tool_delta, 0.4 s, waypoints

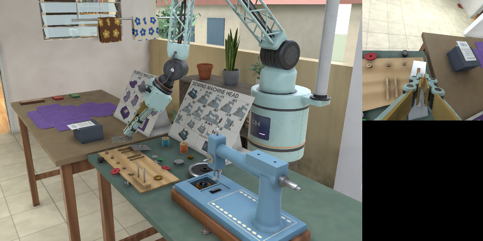R -225 502 1348, -60 79 8, -24 -27 93, 5. Base. Camera 610, 0 32 95, 100 1 0

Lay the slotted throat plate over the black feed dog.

R435549416500500500495 B500500500
